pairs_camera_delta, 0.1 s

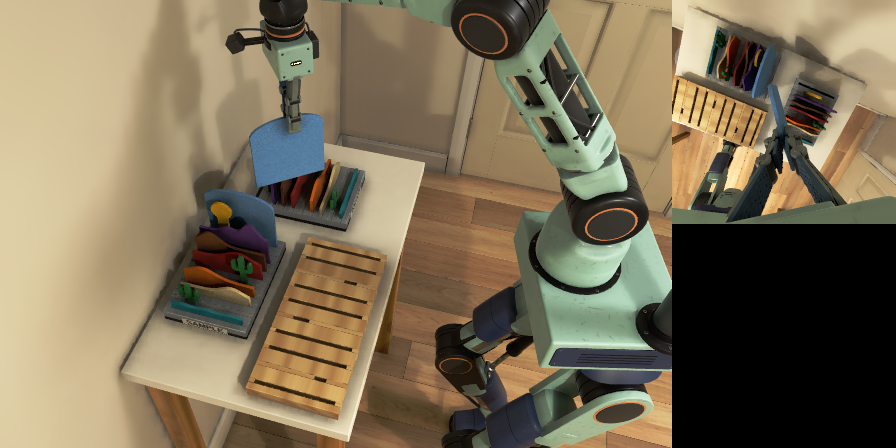R -79 -186 1144, 1 66 75, -36 -70 61, 5. Base. Camera 1823, 0 -65 -76

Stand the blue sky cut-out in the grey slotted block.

position x=-33 y=-41 z=+13 rotation rx=+0.1 ry=-10.8 rz=-11.8 grip=-5
